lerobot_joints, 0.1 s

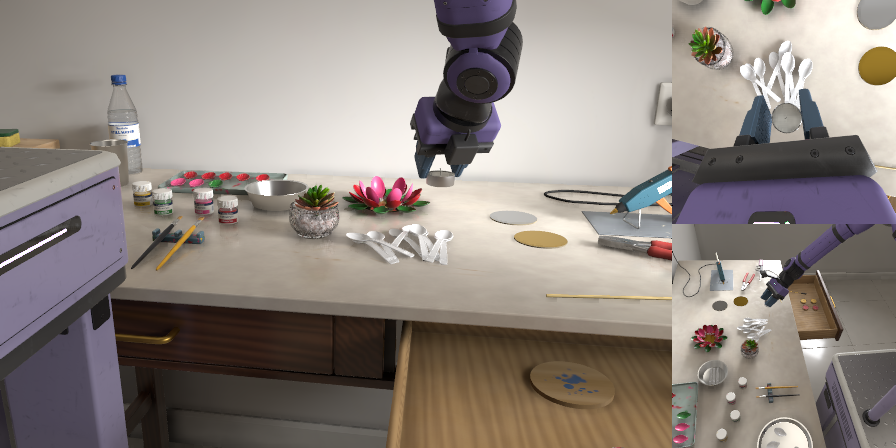R joints -24 60 26 92 45 25 66, 692 488 258, -22 63 -74, 94 33 0, 37. Camera 688 -347 435, -15 94 -31, 99 16 0
{"j1.pos": -23.6, "j2.pos": 59.7, "j3.pos": 26.1, "j4.pos": 91.7, "j5.pos": 44.9, "j6.pos": 25.3, "j7.pos": 65.7, "grip.pos": 39}

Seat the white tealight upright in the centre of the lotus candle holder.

{"j1.pos": -30.6, "j2.pos": 61.0, "j3.pos": 23.9, "j4.pos": 86.1, "j5.pos": 44.6, "j6.pos": 26.3, "j7.pos": 70.6, "grip.pos": 37}
